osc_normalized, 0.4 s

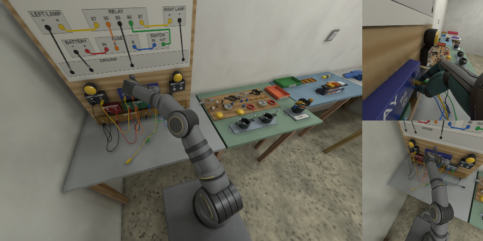R 667 131 221, 64 0 -77, 1 -100 0, 0, tips 8 31 103, 13 50 106, 6 38 53. Base. Head -15 48. Camera 13 138 669, 65 -17 -74, -26 -97 0

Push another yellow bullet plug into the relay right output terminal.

[-0.025, -0.005, -0.002, 0.000, 0.000, 0.000, 0.89, -0.016, -0.068, 0.015, -0.013, 0.085, 0.022, 0.000, 0.000, 0.000, 0.002, 0.001, 0.000, 0.000, 0.000]
